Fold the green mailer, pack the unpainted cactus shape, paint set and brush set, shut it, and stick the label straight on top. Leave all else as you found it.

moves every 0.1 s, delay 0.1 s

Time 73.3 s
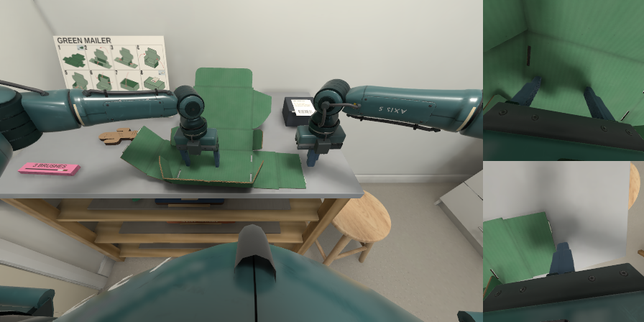C546 R556605343507600500600493494000e607536295 L473610349501600500600499494084e409540311 E503547

R499507499500501500500
R498513497500502500500
R497518498
R496519501
R493513502
R490504502
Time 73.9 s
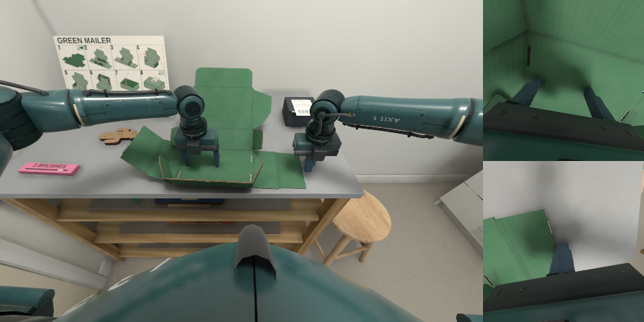C546 R555611342507600500599493492000e607539295 L473610349501600500600499494084e409540311 E503547

R490502502
R493499501
R494494501
R493490501
R492487501
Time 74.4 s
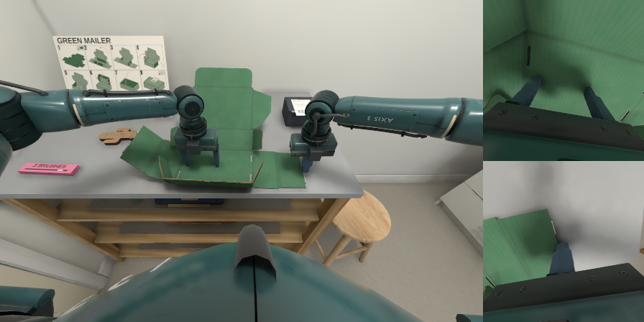C546 R553610342509600500599491492000e605538296 L472610349500600500600500494084e409540311 E503547

R490486501
R488485502
R487486502
R485486502
R483487502
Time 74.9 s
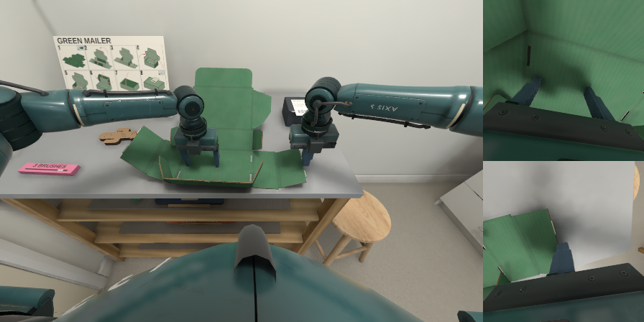C546 R551603342509600500599491492000e604535297 L472610349500600500600500494084e409540311 E503547

R481489502
R484492502
R501499501e504497497
R519507500e516500489
R526520499e518507488
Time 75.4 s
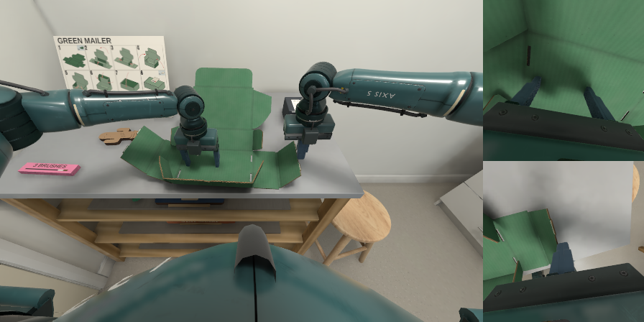C546 R547597343508600500599492492000e602532298 L473610349501600500600499494084e409540311 E503547

R520530500
R509532501499500502500
R498523502500500504500
R491508502500500505500
R486495502500500504500
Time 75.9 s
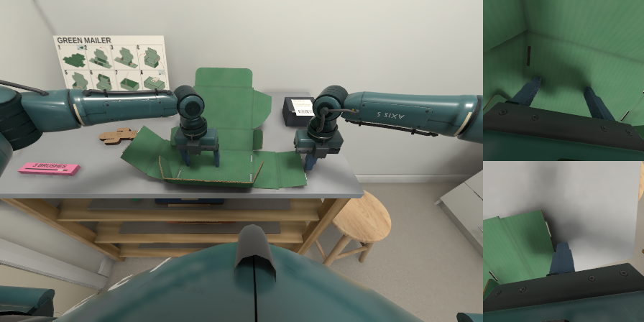C546 R555608342505600500600495492000e608538294 L473610349501600500600499494084e409540311 E503547

R484485503
R481480503500500502500
R477480503
R474481503500500503500
R475480503501500509500
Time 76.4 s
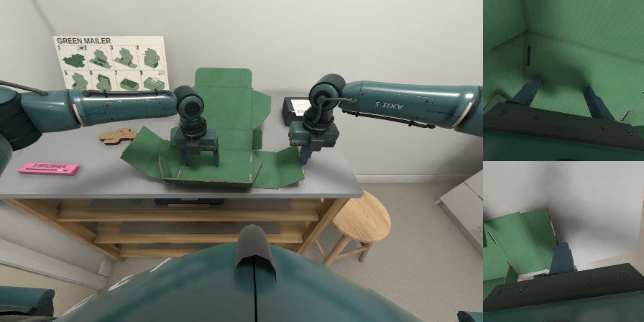C546 R548601343501600500600499492000e605535296 L472610349500600500600500494084e409540311 E503547

R476477503501500515500
R474473503501500519500
R468472503501500519500
R463477504501500517500e497499502
R459481504501500515500
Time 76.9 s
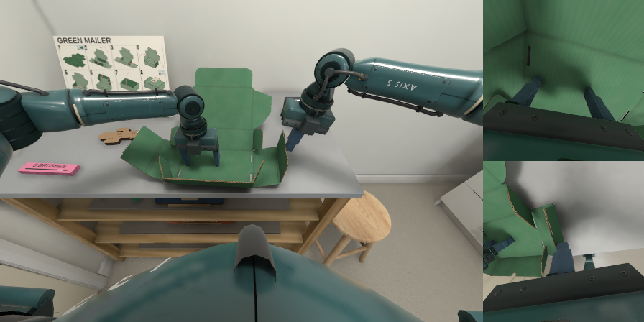C546 R534587343476597502597524492000e606534296 L473610349501600500600499494084e409540311 E503547

R458487504501500513500
R459494504501500510500
R464500504500500506500
R473501503500500501500
R498495502499500495500
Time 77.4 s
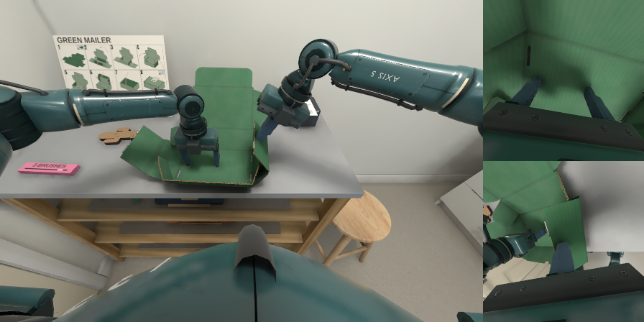C546 R513580345457590504590543493000e599535300 L473609349501600500600500494084e409540311 E503547

R522487500499500489500
R536481499499500486500
R535482499498503486540
R521492504495517489540e499481497
R504504508493532492540
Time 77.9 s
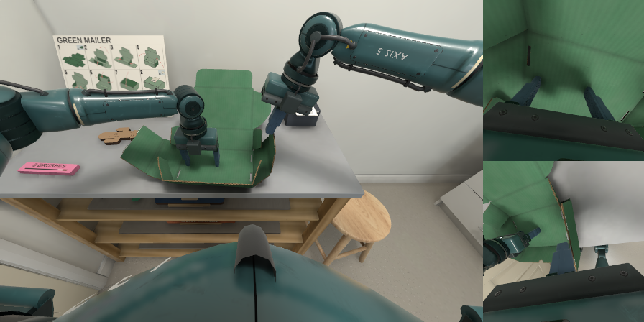C546 R522573344473596503596527491000e598528300 L473609349501600500600499494084e409540311 E503547

R495510510492540493540
R494510510492542493540
R494510510492542493540
R494510509492542494540
R494510508492542494540
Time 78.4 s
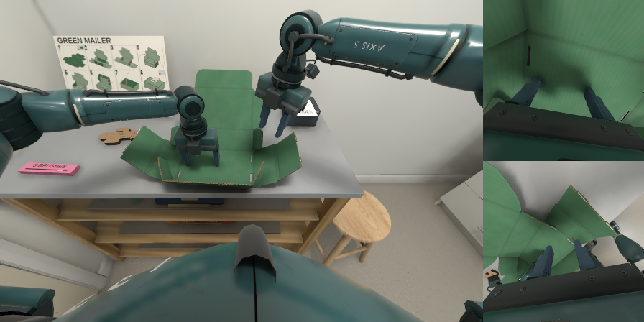C546 R522576348488599502575511435040e589523304 L473610349501600500600500494084e409540311 E503547

R494510508492542494540e476495507
R492510508493542494540
R493509508493539494538
R496506505495524496500
hold
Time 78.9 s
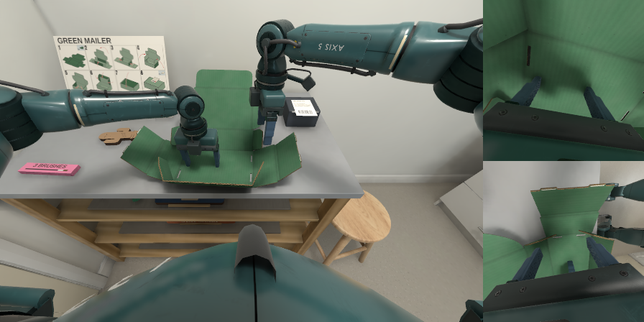C546 R519581352499600493501493400090e576522307 L473610349501600500600500494084e409540311 E503547

R500502502500501500500
hold
R500503502
R499511502
R498520502
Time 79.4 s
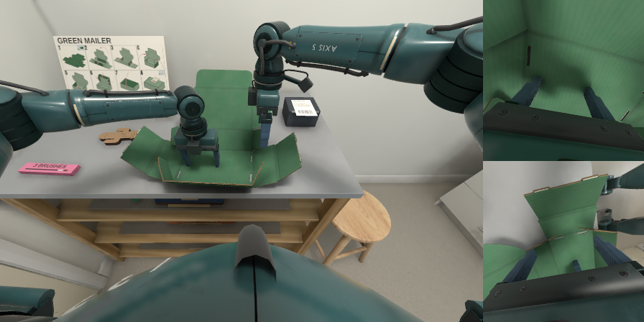C546 R518582352499600492493492401110e575522308 L473610349501600500600499494084e409540311 E503547

R498521502
R499516501 L499510500
R500509495 L499488500
R500506488 L498462501499500501460
R499506483499501500500 L498440502500501499460e496470496
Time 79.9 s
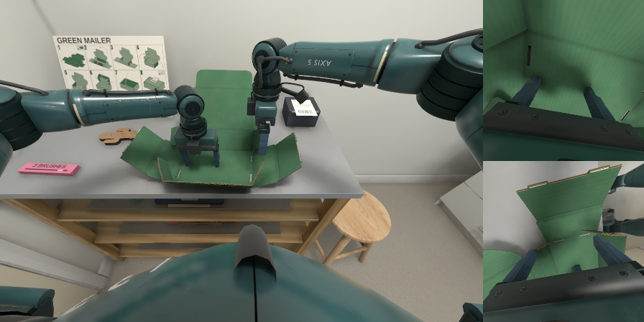C546 R518589351499600493493493401110e576525308 L472608348500600499600500494084e409539310 E503547

R499507483499501500500 L493439501500501498460e491471492
R499509490503500500500 L472456503500500498460
R499510496507500500484 L452477505499500497460
R496510498505500500500 L439491506499500497460
R493509498500500500473 L437498507500500497460
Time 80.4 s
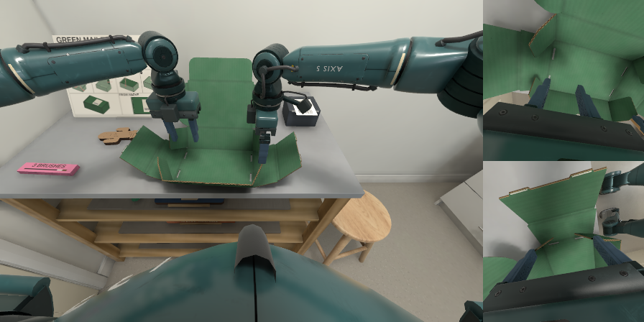C546 R518590346500600498492498400110e580523306 L464584350502600500600498493049e400529304 E503547

R492510497 L438501507500500497464e470504472
R493511497 L437501507499500497500e475503474
L437501506499500498500e479504476
R497510498 L441502506500500498500e483504479
L464502504
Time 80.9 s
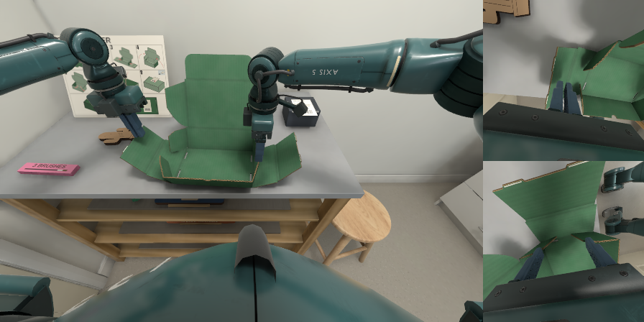C546 R515591346500600501492501400081e579523307 L428583354509600499599491493000e385532290 E503547

L486500502
hold
hold
L501501501
hold
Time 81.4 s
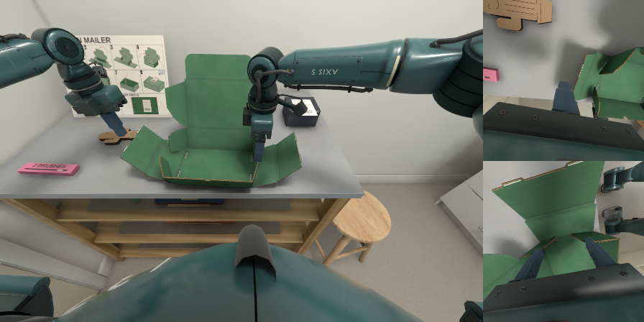C546 R515591346500600501492501400081e579523307 L418583355510599499599490493000e382533287 E503547

L501502502
hold
hold
L500501501
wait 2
L501521501499500494500
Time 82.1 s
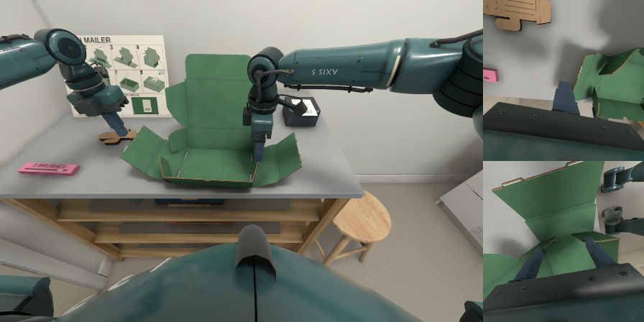C546 R515591346500600501492501400081e579523307 L419583355510599499599490493000e382533287 E503547

L506536501499500488500
L523520499499500481500
L541490499499500478514
L544478498499500481500
R499511498498499500479 L538482498499500487528
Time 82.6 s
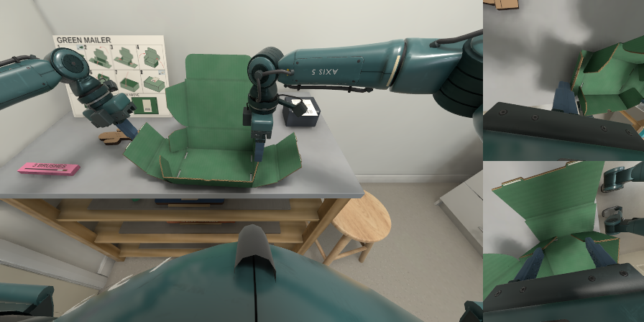C546 R515591346500600501492501400081e579523307 L428589355534594497594466493000e382538286 E503547

R496513498 L533489499499500496500e506496508
R493515499499500500468 L532495499500500504540e510492513
R492515500 L531502499501500508535e512493515
R492515499499500500481 L529508499501500509540e513495515
R493514500 L524512500500500510500
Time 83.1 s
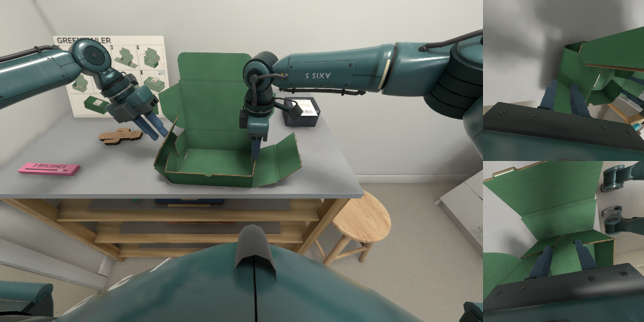C546 R513593346500600500492500400040e577524308 L448584353537593497593463493030e385536291 E503547

R495513500499499500495 L519514500500500512536
R497513500 L516514501501500514500
R498510500 L516513501502500515520
L511512501506499513500
L505511500511499510488
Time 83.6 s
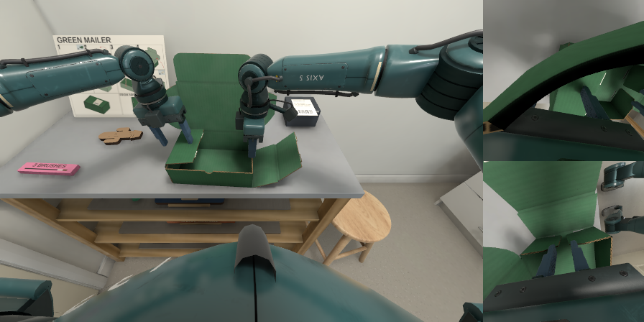C546 R511594346500600500492500400028e575525308 L458590352514599500599486493072e394533300 E503547

L501511500516500507500
L500512501518500505473
L500513501520499504500
R501510500499500500500 L500513501521499503483e490503491
L500513501520499501500e490505491
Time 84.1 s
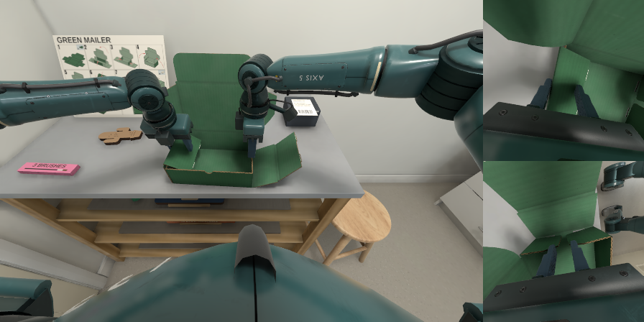C546 R511594346500600500492500400028e575525308 L458595352503595532600499492040e392533298 E503547

L500513501518500500500
L500513501515500499500
L500513501512500499500
L497510501507500499500
L495506501502500500486
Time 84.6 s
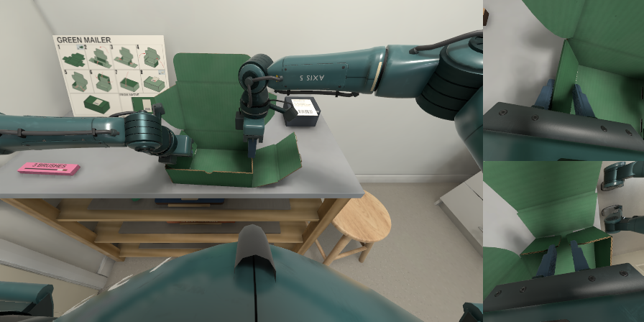C546 R511594346500600500492500400028e575525308 L458600352504581558600500493036e388538294 E503547

L492504502500499501500
L491504503499498502473
L492504504
L495505503499499502500
hold
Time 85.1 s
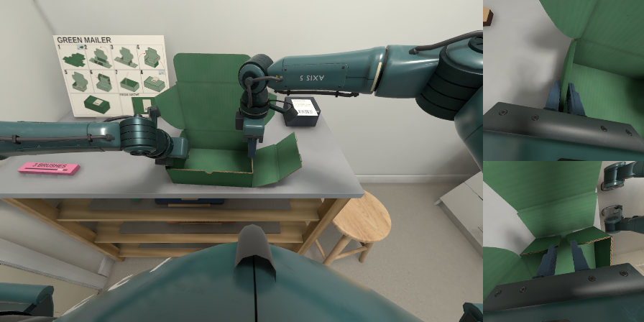C546 R511594346500600501492501400028e575525309 L456601353504581559600500493014e386539292 E503547

L499504503
L499504503
hold
R501509500
hold
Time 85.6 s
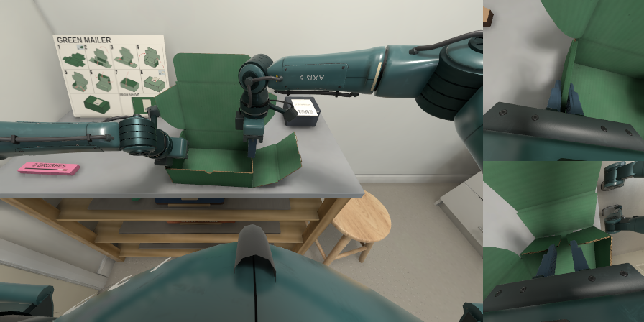C546 R511594346500600501492501400028e575525309 L455601353504581558600500493010e386539292 E503547

hold
hold
L500503503500499501496
L500503503500499501508
hold
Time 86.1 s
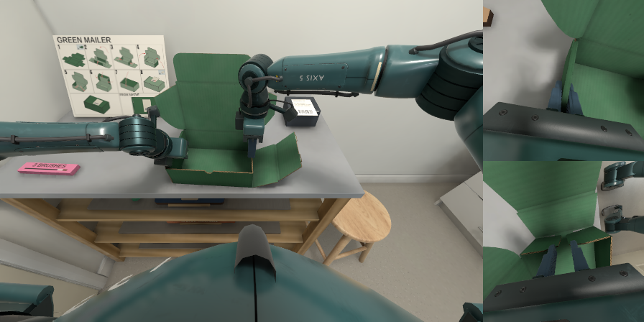C546 R511594346500600501492501400028e575525309 L455601353504581558600500492008e386539292 E503547

L500505503
L500509502
L501515501
L501520500
L500521500
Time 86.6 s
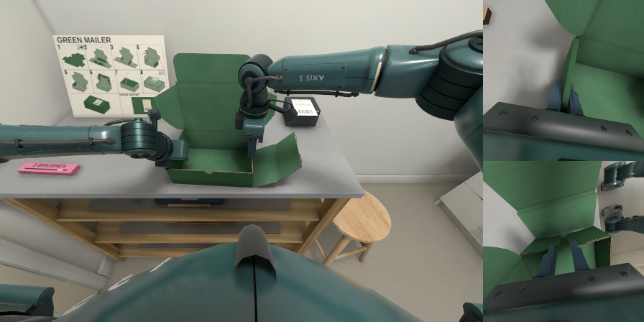C546 R511594346500600501492501400028e575525309 L455603353504581559600500493010e386540292 E503547

L500523500e507507507
L500525501
L500524501
L500524502
R501510500
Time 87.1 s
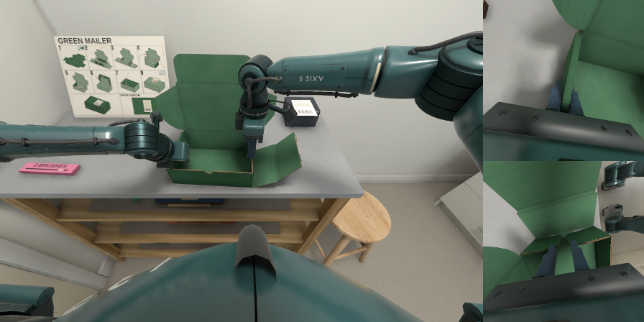C546 R510594346500600501492501400028e575525309 L455605353504582557600500493010e387540294 E503547

R500511500498500500495
R499513500
R498514500
R499513500499500499500
hold
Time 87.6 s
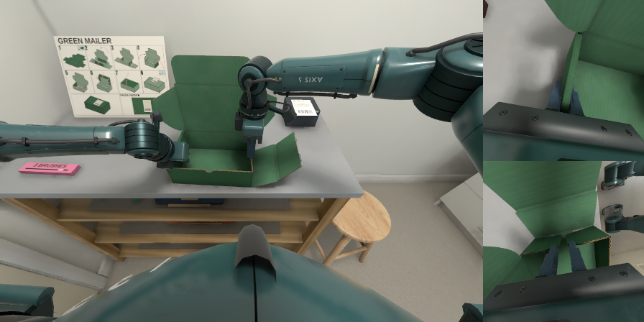C546 R510594346499600501492501400022e574526309 L455605353504583556600500493010e387540294 E503547

hold
hold
hold
R503491497498496500479 L501517502
R508472493499490500500 L501511502
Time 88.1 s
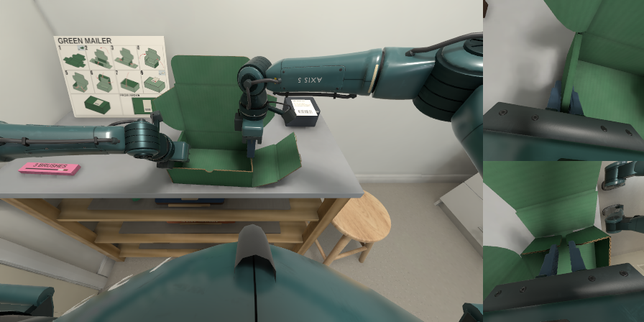C546 R510594346500600501493501400021e574526309 L455605353504583556600500493010e387540294 E503547

R518470485501478501500e527481489 L501507502
R528483476502466501500e539489486 L501503502
R533494475502460502500e543497484
R533497480502459502500e541501483
R534498490502459501500
